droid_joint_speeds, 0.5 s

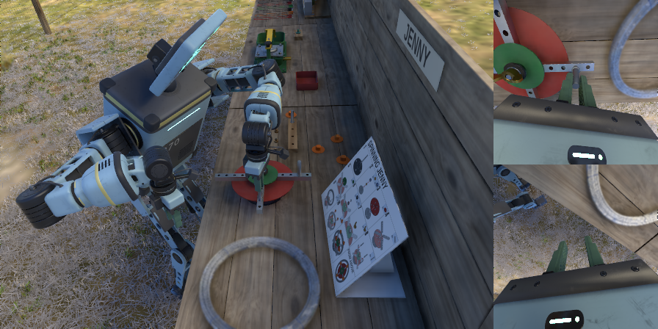R joints 138 69 -95 122 -75 99 -22, 402 -327 1047, 0 -1 -100, 97 -25 0, 34. L joints 135 2 -105 77 113 -81 85, 508 -43 1004, -1 -1 -100, 27 -96 1, 13. Torso joints 413. Base. Camera 1047 -766 1811, -49 61 -62, 82 57 -8

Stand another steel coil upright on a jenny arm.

[0.00, 0.00, 0.00, 0.00, 0.00, 0.00, 0.00, 0.69, -0.05, 0.00, -0.02, 0.02, -0.05, 0.05, 0.02, 1.00, 0.000, 0.000, 0.000, 0.000]
